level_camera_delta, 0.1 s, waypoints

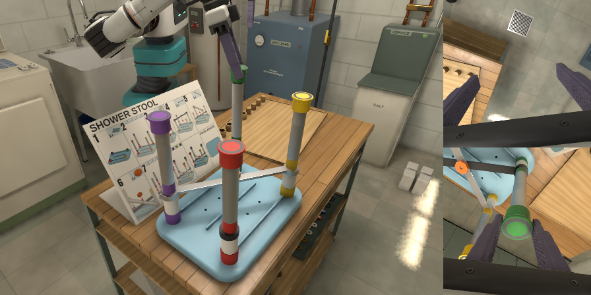R 45 254 758, 34 94 -4, 12 0 99, 48. L 147 278 1573, 0 100 0, 14 0 99, 128. Base. Camera 618, 0 55 83, 100 0 0

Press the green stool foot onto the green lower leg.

R500520500500500500490 L501500499 B500500500
